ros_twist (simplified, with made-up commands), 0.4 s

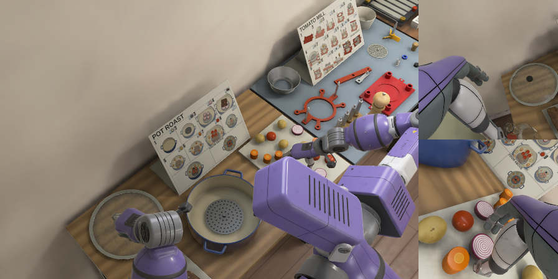R 356 -376 775, 0 1 -100, 95 32 0, 56, tips 15 11 124, 24 82 125, 6 83 125, -10 40 66. L 499 274 1167, 0 0 -100, -100 0 0, 96, tips 15 12 123, 23 -106 124, 6 -106 125, -10 -40 67. Base. Camera 86 533 2196, 35 -47 -81, -81 -59 -1

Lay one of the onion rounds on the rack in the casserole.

right_twist: {linear: {x: 0.000, y: 0.001, z: -0.019}, angular: {x: -0.01, y: 0.01, z: 0.00}}
right_gripper: {position: 0.056}
right_thumb: {thumb_x: 0.000, thumb_y: 0.000, thumb_z: 0.000}
right_index: {index_x: 0.000, index_y: 0.000, index_z: 0.000}
right_middle: {middle_x: 0.000, middle_y: 0.000, middle_z: 0.000}
right_ring: {ring_x: 0.000, ring_y: 0.000, ring_z: 0.000}
left_twist: {linear: {x: 0.000, y: 0.000, z: 0.000}, angular: {x: 0.00, y: 0.00, z: 0.00}}
left_gripper: {position: 0.096}
left_thumb: {thumb_x: 0.000, thumb_y: 0.000, thumb_z: 0.000}
left_index: {index_x: 0.000, index_y: 0.000, index_z: 0.000}
left_middle: {middle_x: 0.000, middle_y: 0.000, middle_z: 0.000}
left_ring: {ring_x: 0.000, ring_y: 0.000, ring_z: 0.000}
cmd_vel: {linear: {x: 0.000, y: 0.000}, angular: {z: 0.000}}
